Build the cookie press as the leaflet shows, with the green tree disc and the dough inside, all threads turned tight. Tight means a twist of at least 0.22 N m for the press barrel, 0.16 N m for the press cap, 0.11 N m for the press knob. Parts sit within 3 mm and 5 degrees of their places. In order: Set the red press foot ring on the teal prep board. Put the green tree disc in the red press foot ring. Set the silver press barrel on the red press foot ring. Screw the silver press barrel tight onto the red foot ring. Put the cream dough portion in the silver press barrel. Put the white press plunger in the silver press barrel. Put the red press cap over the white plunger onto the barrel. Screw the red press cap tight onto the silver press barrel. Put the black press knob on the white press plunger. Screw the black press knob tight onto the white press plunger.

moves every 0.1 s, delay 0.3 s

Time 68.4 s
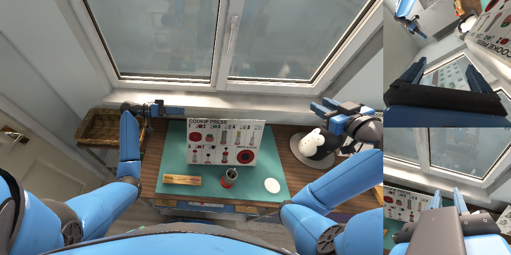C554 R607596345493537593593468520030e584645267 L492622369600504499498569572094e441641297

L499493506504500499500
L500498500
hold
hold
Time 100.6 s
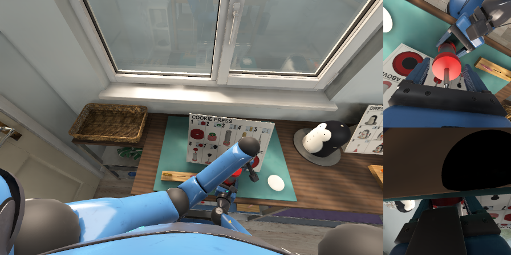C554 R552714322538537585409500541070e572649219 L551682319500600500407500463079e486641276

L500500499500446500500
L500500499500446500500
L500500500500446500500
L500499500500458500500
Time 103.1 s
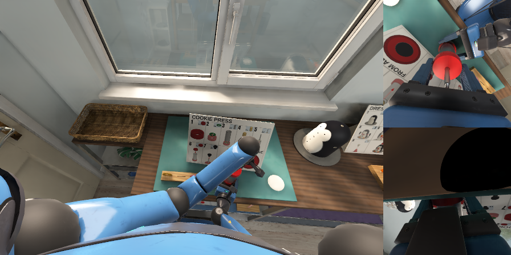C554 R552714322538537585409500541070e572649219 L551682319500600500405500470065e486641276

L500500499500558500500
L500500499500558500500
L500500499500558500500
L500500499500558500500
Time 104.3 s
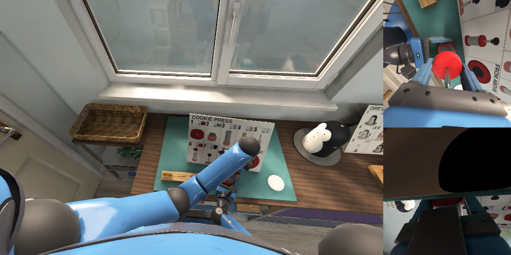C554 R552714322538537585409500541070e572649219 L551683319500600500572500569065e486641276

L500500500500558499500
L499500500500558499500
L499500500500558499500
L500500500500544500500
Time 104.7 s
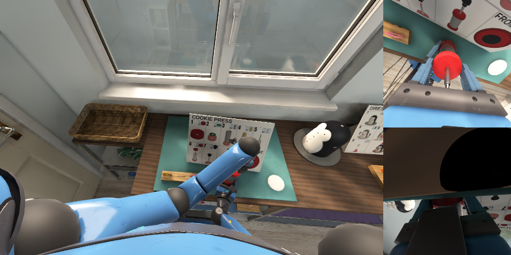C554 R552714322538538585409500541070e572649219 L551683319500600500599500487065e486641276

L500500500500521500500
hold
hold
L500500499500500500514
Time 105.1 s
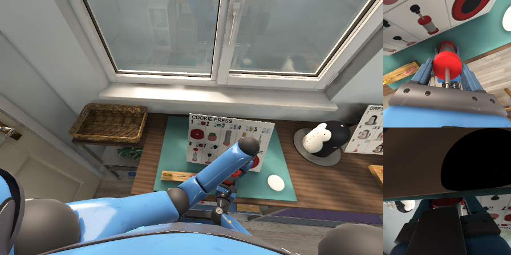C554 R552714322538538585409500541070e572649219 L551683319500600500573500431065e486641276

hold
hold
hold
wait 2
L500499500500496499500
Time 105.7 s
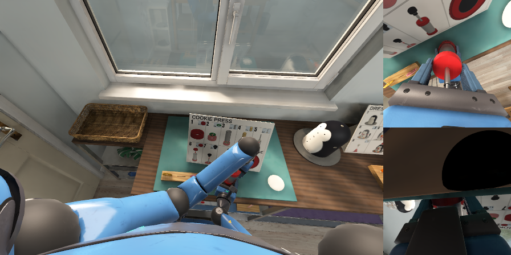C554 R552714322538538585409500541070e572649219 L551683319500600500572500431072e486641276

L500499500500475500500
L500499500500453500500
L500499500500444500500
L500500500500442500500
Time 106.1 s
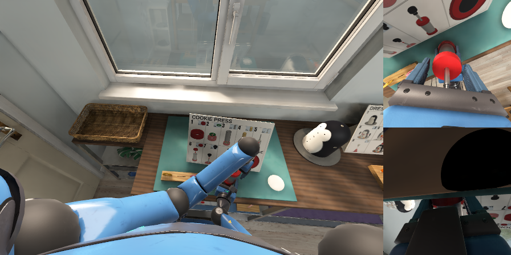C554 R552714322538537585409500541070e572649219 L551683319500600500578500437079e486641276

L500500500500442500500
L500499500500442500500
L499499500500442500500
L499500500500442500500
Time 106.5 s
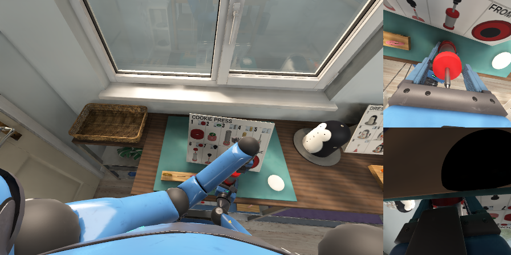C554 R552714322538537585409500541070e572649219 L551683319500600500598500517079e486641276

L500500499500442501500
L500500499500442501500
L500499500500443500500
L500499500500442500500
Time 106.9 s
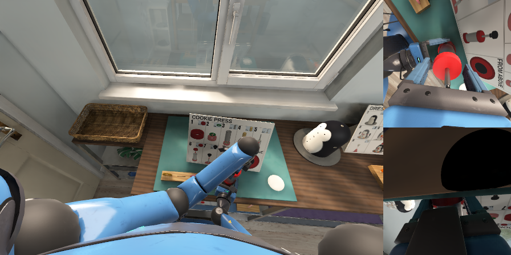C554 R552714322538537585409500541070e572649219 L551683319500600500548500588079e486641276

L500499500500442500500
L500500499500442500500
L499500499500442500500
L499500500500442500500
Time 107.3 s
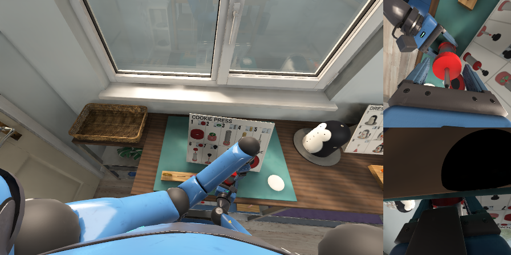C554 R552714322538537585409500541070e572649219 L551683319499600500461500592079e486641276

L500499500500443500500
L500499500500443500500
L500500499500442500500
L500500499500442500500
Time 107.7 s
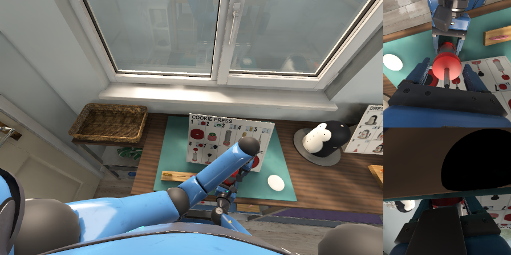C554 R552714322538537585409500541070e572649219 L551683319499600500404500528079e486641276

L500500500501442500500
L500499500501442500500
L500499499500442500500
L500500499500442500500
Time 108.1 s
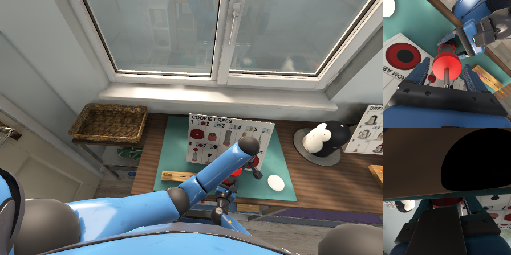C554 R552714322538537585409500541070e572649219 L551683319500600499418499443079e486641276

L500500500500442500500
L500500500500446500500
L499499500500467500500
hold
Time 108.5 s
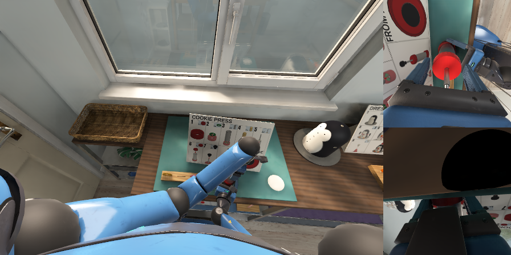C554 R552714322538537585409500541070e572649219 L551683319500600500494500400079e486641276

L500500500501499500500
hold
L500500499500500500500
hold
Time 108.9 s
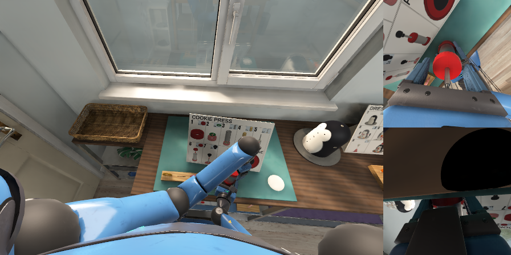C554 R552714322538537585409500541070e572649219 L551683319500600500534500406079e486641276

L499499500500500500460
L500499500500500500460
L500500500500500500460
L500500499500500500460
L500500499500500500490
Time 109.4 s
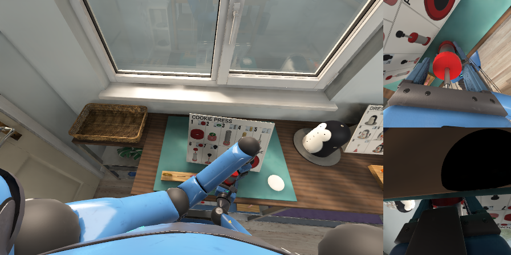C554 R552714322538537585409500541070e572649219 L551683319500600500534500406072e486641276

L500500500500500500490
L499500500500504500490
L499500500500525500500
L499500499499547500500
L500500499499556500500
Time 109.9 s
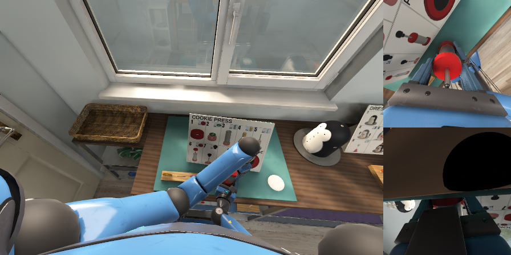C554 R552714322538537585409500541070e572649219 L551683319500600500533500406065e486641276

L500500499500558500500
L500500499500558500500
L499500500500558500500
L499500500500558500500
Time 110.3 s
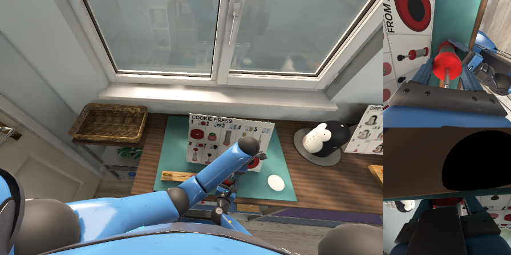C554 R552714322538538585409500541070e572649219 L551683319500600500464500407065e486641276

L499500500500558501500
L500500500500558501500
L500500500500558500500
L500500500500558500500
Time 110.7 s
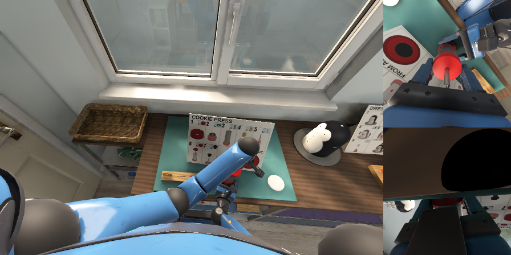C554 R552714322538537585409500541070e572649219 L551683319500600500405500470065e486641276

L499500500500558500500
L499500500501558500500
L500500500501558500500
L500500500501557501500
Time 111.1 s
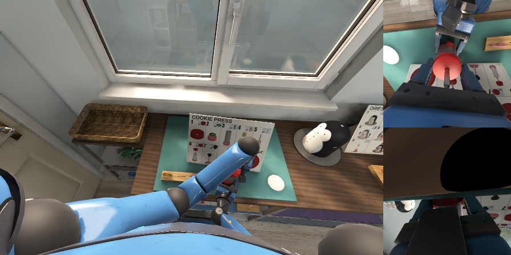C554 R552714322538537585409500541070e572649219 L551683319500600500417500555065e486641276

L500500500501558500500
L500500500501558500500
L500500500501558500500
L500500500501558500500
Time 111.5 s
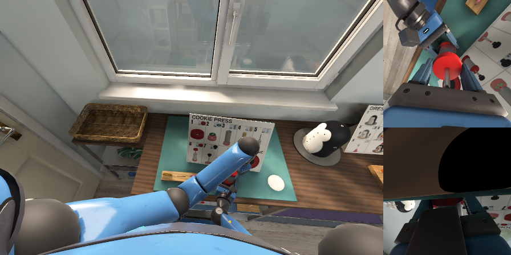C554 R552714322538537585409500541070e572649219 L551683319500600500491500600065e486641276

L500500500501558500500
L500500500501558499500
L500500500500558499500
L500500500500558499500
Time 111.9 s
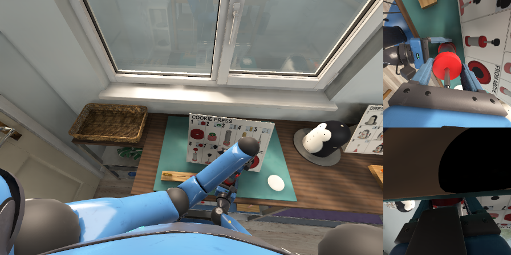C554 R552714322538537585409500541070e572649219 L551683319500600500572500570065e486641276

L500500499501558499500
L500500499501558499500
L500500499500555500500
L499500500500536501500
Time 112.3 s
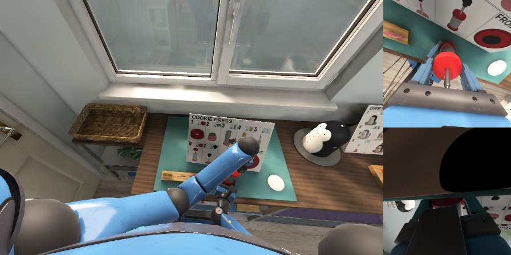C554 R552714322539537584409501542070e572650220 L551683319500600500599500488066e486641276

L500499500500514500500
hold
hold
R499499500500497501524 L499500499500503500514
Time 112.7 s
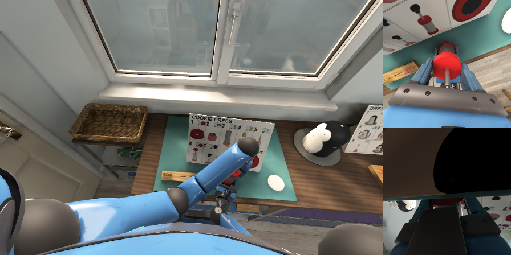C554 R552714322540537584410501543070e572650220 L551683319501600500575499434065e486641276

hold
hold
hold
hold
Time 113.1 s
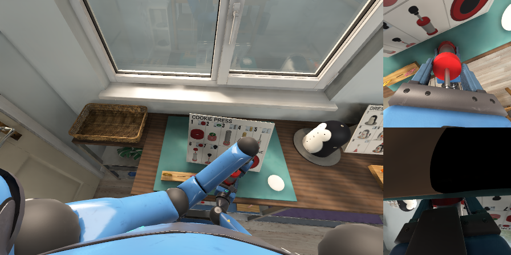C554 R552714322540538583410501543070e572650220 L551683319501600500574499433064e486641276

hold
hold
hold
hold
